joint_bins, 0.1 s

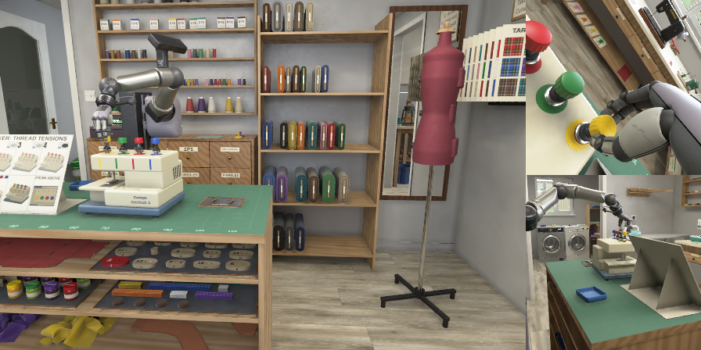R joints 132 37 -105 91 88 -54 -58, 73 -685 263, 0 1 -100, 9 -100 -1, 21, tips 13 22 104, 20 55 106, 5 56 105, -8 35 47. Torso joints 791. Base. Camera 722 -1871 388, -7 98 -21, 100 8 0

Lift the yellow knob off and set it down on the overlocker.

144 139 120 110 122 104 97 18 128 128 128 128 128 128 128 128 128 127 129 127 128 128 128 128
